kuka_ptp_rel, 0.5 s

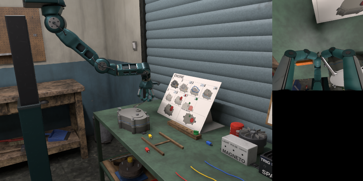R joints 17 37 52 38 -77 109, 588 -88 96, -5 2 -100, -64 -77 2, 9, tips 0 -11 135, 18 10 136, -6 4 136. Torso joints 833. Base. Camera -107 -1333 520, 44 87 -24, 89 -46 -5

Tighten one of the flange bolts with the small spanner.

PTP_REL {A1 2.18, A2 1.58, A3 -3.71, A4 -1.16, A5 7.21, A6 5.49}
GRIP(0.0)
SET_thumb({thumb_x 0.0, thumb_y 0.1, thumb_z 1.0})
SET_index({index_x 2.0, index_y 2.0, index_z 3.0})
SET_middle({middle_x 0.1, middle_y 0.9, middle_z 0.9})
